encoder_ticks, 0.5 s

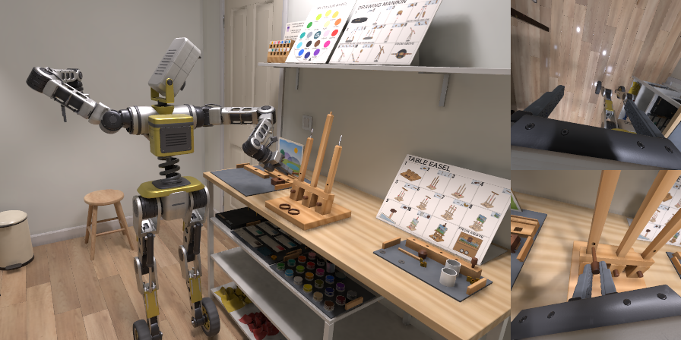R joints 83 130 113 101 -49 -107 21, -385 -405 168, -18 -79 -58, -90 -10 41, 14. L joints -20 126 35 105 125 -90 32, 382 315 329, 0 0 -100, 0 -100 0, 110. Torso joints 465. Base. Camera -1531 487 612, 81 -51 -29, -53 -85 3
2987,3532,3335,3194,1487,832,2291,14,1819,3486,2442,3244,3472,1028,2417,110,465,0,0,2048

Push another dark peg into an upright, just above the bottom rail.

2983,3514,3339,3199,1501,846,2303,0,1819,3486,2441,3244,3472,1028,2417,110,465,0,0,2048
